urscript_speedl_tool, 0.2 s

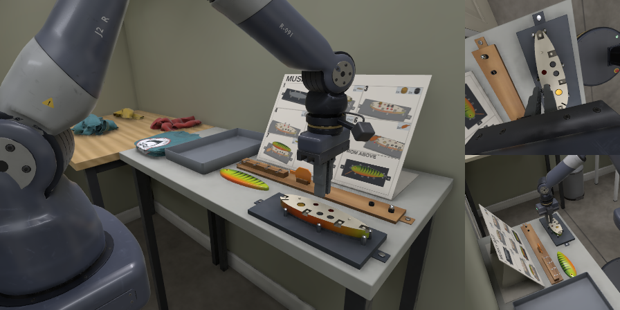R 165 260 504, 1 100 1, -74 1 -67, 9. Base. Camera 332, -2 33 94, 100 6 0

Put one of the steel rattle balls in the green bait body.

speedl(in_tool([-0.020, 0.041, 0.040, 0.00, 0.00, 0.00]), a=5)
rq_move(237)
set_base([0.000, 0.000, 0.00])
